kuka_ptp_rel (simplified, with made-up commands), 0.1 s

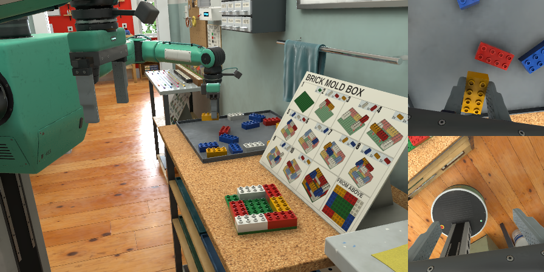R joints 127 58 -93 128 -57 100 -108, 381 -239 307, 0 0 -100, 0 -100 0, 110. L joints 77 89 -80 116 89 -88 34, 439 500 77, -1 0 -100, 13 -99 0, 30. Torso joints 547. Base. Camera 650 -786 451, -18 92 -33, 98 18 -5

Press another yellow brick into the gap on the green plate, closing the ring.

R: PTP_REL {A1 -0.12, A2 0.05, A3 -0.07, A4 0.13, A5 -0.15, A6 -0.13, A7 0.02}
L: PTP_REL {A1 1.09, A2 -2.31, A3 -0.79, A4 1.06, A5 -0.23, A6 -0.56, A7 0.41}
L: GRIP(20.8)
SET_torso({t1 1.4})
